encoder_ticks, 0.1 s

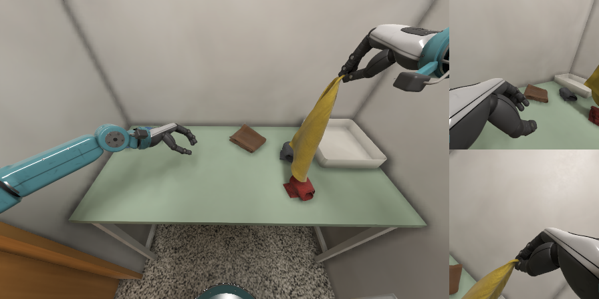R joints 57 67 -14 135 49 -81 46, 492 -313 1225, 57 1 -82, 82 2 57, 0, tips 16 41 124, 22 52 126, 6 42 123. L joints 69 46 -73 95 91 -30 34, 548 75 977, -16 -73 -67, -96 27 -6, 32, tips 15 -24 124, 21 -70 125, 4 -70 125. Torso joints 310. Base. Head -5 46. Camera 148 -7 1367, 69 -6 -72, -9 -100 0
2697,2813,1891,3588,2610,1126,2574,0,16,41,124,22,52,126,6,42,123,2831,2568,1223,3129,3089,1702,2436,32,15,-24,124,21,-70,125,4,-70,125,310,0,0,2048,1991,2571

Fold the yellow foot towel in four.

2766,2733,1820,3587,2569,1079,2574,0,19,74,107,18,27,114,5,37,120,2801,2557,1254,3101,3173,1700,2365,32,15,-23,124,21,-70,125,4,-70,125,310,0,0,2048,1991,2571
